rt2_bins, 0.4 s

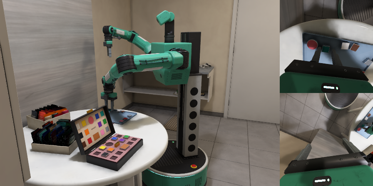R 468 -340 1106, 0 0 -100, 0 100 0, 110. L 526 43 752, 0 0 -100, -77 64 0, 36. Base. Camera 666 1563 1258, -23 -94 -25, -97 24 -1

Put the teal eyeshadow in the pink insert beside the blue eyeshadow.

0 128 128 128 128 128 128 0 128 128 121 128 128 128 171 128 128 128
